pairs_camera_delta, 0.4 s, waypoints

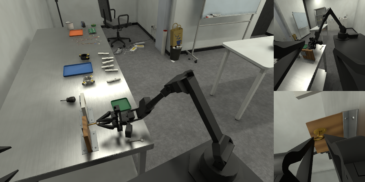R -176 151 794, -96 19 -22, 2 79 62, 23. L -337 186 447, 79 -30 54, 53 77 -35, 66. Camera 1504, 1 -79 -62

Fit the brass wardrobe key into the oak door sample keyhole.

R: position x=-7 y=+2 z=-2 grip=-10 | L: position x=+0 y=+0 z=+0 rotation rx=+0.1 ry=-0.1 rz=+0.0
